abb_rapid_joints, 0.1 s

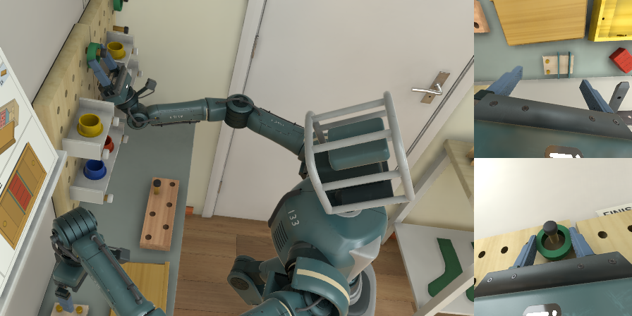R joints 91 16 -96 49 -76 -66 -19, 716 -128 471, 47 12 87, 26 -96 -1, 59. L joints 114 50 -101 80 104 -101 29, 511 328 243, 0 0 -100, 0 100 0, 110. Torso joints 251. Base. Camera 228 693 1133, 6 -69 -72, -94 -28 18
T_ROB_R: MoveAbsJ [90.6,16.2,-95.8,48.6,-76.5,-65.9,-18.6], vmax, fine, tool0;
T_ROB_R: g_MoveTo 59.4;
T_ROB_L: MoveAbsJ [114.2,50.5,-100.6,80.0,103.7,-100.8,29.4], vmax, fine, tool0;
T_ROB_L: g_MoveTo 110.0;
Set_torso [251.5];
Set_base [0.0,0.0,0.0];

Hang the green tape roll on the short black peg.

T_ROB_R: g_MoveTo 79.4;
Set_base [0.2,0.1,0.0];
